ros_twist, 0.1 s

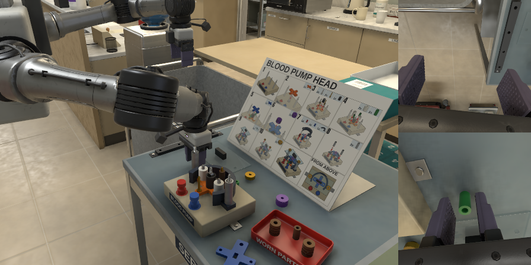R 451 -294 34, 0 0 -100, -17 98 0, 29. L 520 -8 250, 0 0 -100, 0 -100 0, 94. Base. Camera 155 -1045 563, 33 81 -48, 92 -38 -1

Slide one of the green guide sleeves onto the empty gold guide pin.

right_twist: {linear: {x: 0.000, y: 0.000, z: 0.000}, angular: {x: 0.00, y: 0.00, z: 0.00}}
right_gripper: {position: 0.000}
left_twist: {linear: {x: 0.000, y: 0.000, z: 0.000}, angular: {x: 0.00, y: 0.00, z: 0.00}}
left_gripper: {position: 0.094}
cmd_vel: {linear: {x: 0.000, y: 0.000}, angular: {z: 0.00}}
